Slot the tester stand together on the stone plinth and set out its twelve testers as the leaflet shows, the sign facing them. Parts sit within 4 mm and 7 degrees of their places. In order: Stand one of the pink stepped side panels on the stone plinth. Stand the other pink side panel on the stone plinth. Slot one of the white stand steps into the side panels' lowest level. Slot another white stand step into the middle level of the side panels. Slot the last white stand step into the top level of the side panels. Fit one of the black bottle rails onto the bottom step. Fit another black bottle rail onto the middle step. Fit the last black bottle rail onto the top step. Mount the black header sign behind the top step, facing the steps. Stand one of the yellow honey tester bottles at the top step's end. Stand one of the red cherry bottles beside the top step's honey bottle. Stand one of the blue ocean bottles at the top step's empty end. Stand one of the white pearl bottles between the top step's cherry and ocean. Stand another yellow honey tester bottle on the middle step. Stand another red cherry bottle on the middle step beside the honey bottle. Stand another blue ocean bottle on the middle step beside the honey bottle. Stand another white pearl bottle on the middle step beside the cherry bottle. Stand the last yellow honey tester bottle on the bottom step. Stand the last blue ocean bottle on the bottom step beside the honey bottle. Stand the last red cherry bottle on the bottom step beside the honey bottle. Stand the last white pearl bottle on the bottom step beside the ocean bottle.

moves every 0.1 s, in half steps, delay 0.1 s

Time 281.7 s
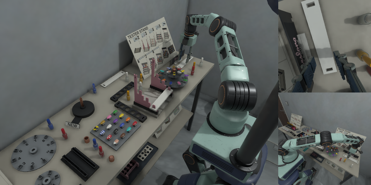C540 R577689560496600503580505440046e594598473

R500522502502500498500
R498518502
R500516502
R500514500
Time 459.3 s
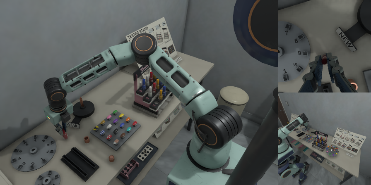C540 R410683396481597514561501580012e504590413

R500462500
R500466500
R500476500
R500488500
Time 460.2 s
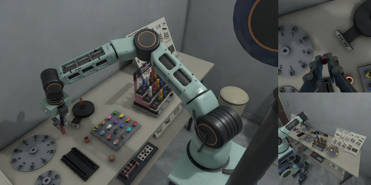C540 R410675397481597514561500580012e506586413

R562484526
R581480532
R593478535
R593478535
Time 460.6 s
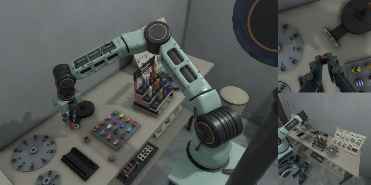C540 R425671402480597514561501580012e522578419

R593480537
R593480537e593472515
R595480537e597476511
R593480535e598480505
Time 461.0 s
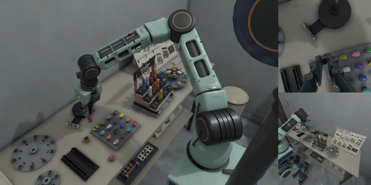C540 R443667409480597514561501580012e538573422

R593482535500498498500e598482501
R593484535e599486497
R595484535498498498500
R595484535498498498500
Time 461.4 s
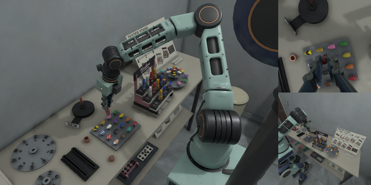C540 R463663417480597514560501580012e560569422

R595484535500498498500e602502482
R593484535500498498500e600508479
R593484535e599512475
R593486535e597516469
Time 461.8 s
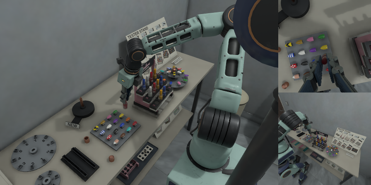C540 R484659425480597514558501581012e583569418

R595486537500498498500e594520465
R593486537e590524462
R591494537500498498500e582530464
R587506538
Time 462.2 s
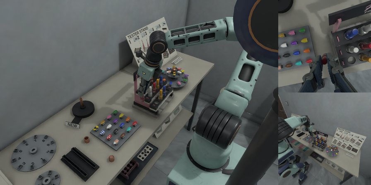C540 R507656434479597514557501582012e609576409

R569526539498496498500
R547540535
R526538525500498500500
R515528513e510518503
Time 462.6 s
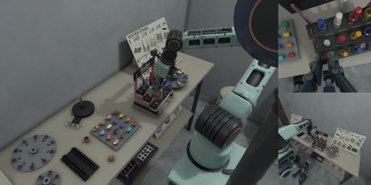C540 R520661441480597512555501583012e617581406

R507514507e504510504
Re500504502
hold
hold
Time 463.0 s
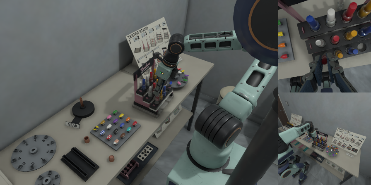C540 R522665443479597512555501583012e618583406

R500500500
hold
R498504500
R498512502
R498516502
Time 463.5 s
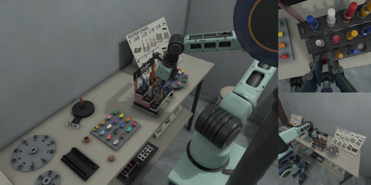C540 R522666443480597513555501583012e618584407

R500516500
R500516498
R500518500
R500518502
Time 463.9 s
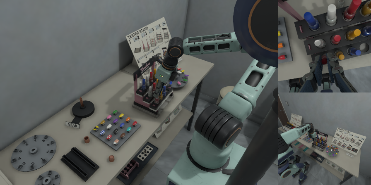C540 R522669443480597513555501583012e618585408

R500514500
R500508500
R500504500
R500504500500500498500
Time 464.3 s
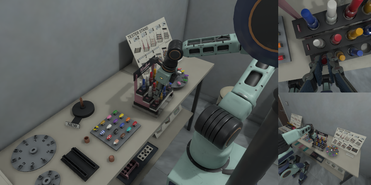C540 R522671443479597513555501583012e618585408

hold
hold
R500504502500500500510
hold
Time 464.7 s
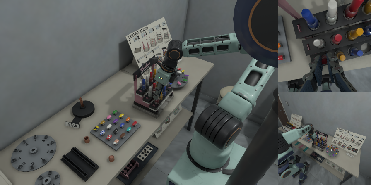C540 R521671443480597513555500584012e617584408

hold
hold
R504490498
R507470495e511496487
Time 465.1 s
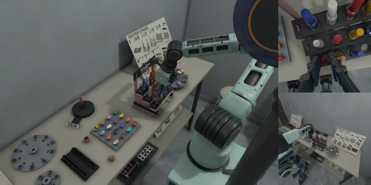C540 R521672443480597513555500584023e617585409

R508448499500504500500e510488481
R507432507500512502500e504476476
R504418518502522502500e497462474
R501412528502530502500e486456477
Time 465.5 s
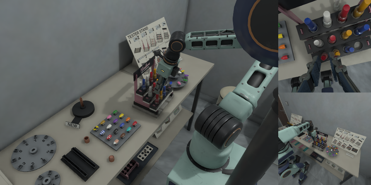C540 R523659444480597514560500580023e619582405

R494416538502536502500e475454484
R488420545504538502500e465452491
R479434548504536502510e456454500
R469446553504536502500e445458509
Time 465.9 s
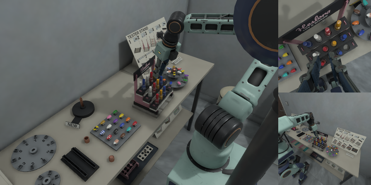C540 R521640454484596522581500559023e611569401

R458458562504538500500e430460519
R447470567506538501500e419466528
R443480569506536501500e417476532
R445488569506536503500e416486534
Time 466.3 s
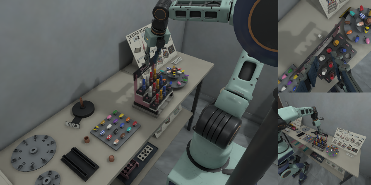C540 R510632468490596528594500534033e594562407

R448498563506536503500e421492533
R452510556508536501500e425498531
R462522545508538501500
R473530534506536501500
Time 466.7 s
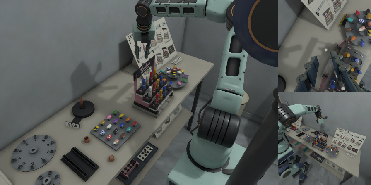C540 R500634480498594533600500506033e577562414

R482534524506536499500
R486540517506536499500
R489544509506536499500
R493550505504536498500
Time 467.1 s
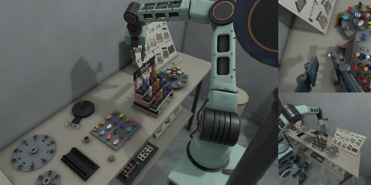C540 R496642484509593535598499479033e567564418

R496556502504538498500
R498560500506536499500
R500560498506536499500
R500562496504536498500
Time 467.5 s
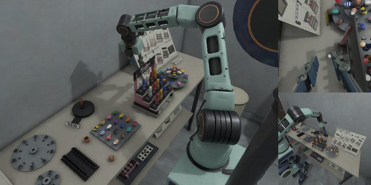C540 R496655484520592534588499453033e558568422

R498562498504536498500
R498562498504536498500
R500558496504534498500
R500554498504532498500
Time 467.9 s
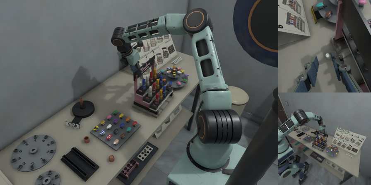C540 R496668483530591530572499431033e549575426

R500542498502526498500
R498528498502516500500
R500516498502508500500
hold
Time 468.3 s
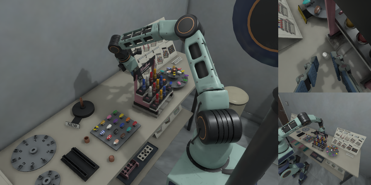C540 R496675483535590527561500421033e545580428

hold
hold
R504512504
R509526507500502502500
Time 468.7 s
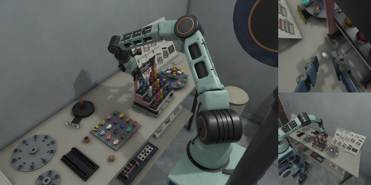C540 R496676483535590527561500421033e545580428

R513536509
R513536509500500500500e512528517
R511528509e514528517
R509520507e513522513
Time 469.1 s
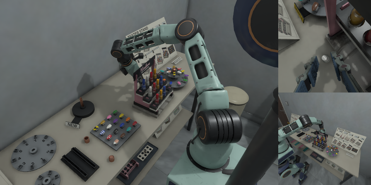C540 R498683485535590527561500421033e546584431

R504508502
hold
hold
R500500500500500500475
hold
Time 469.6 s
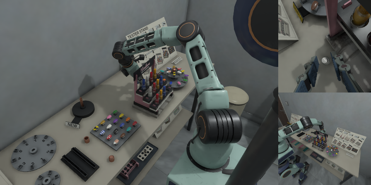C540 R499685485535590527561500421033e548587432

hold
hold
hold
hold
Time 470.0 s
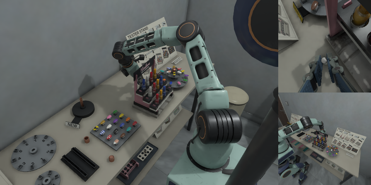C540 R499685485535590527561500421013e548587433

R500498500500500500495
R500488500
R500476500
R500464500
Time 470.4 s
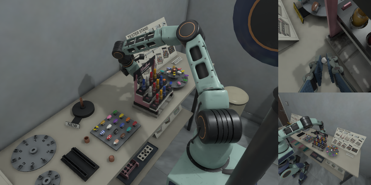C540 R499682485535590527561500421012e548586432

R500460500
R500466500
R500476500
hold
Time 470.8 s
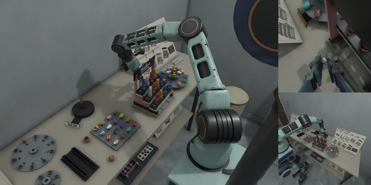C540 R499675485534590527561500421012e549582430

hold
R500500500
hold
R500496500500498500500
R498482500500492500500
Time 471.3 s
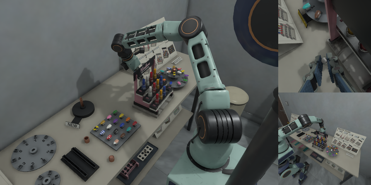C540 R499674485534590527561500421012e549582430

R498462500500486500500
R498434500500476500500
R500414500498468500500
R498404500498464500500
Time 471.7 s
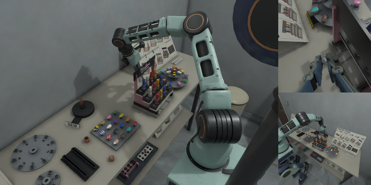C540 R499661486529590532574500433012e554574426

R498404500500464500500
R498404502500462500500
R502406500498464500500
R508412499500464500500
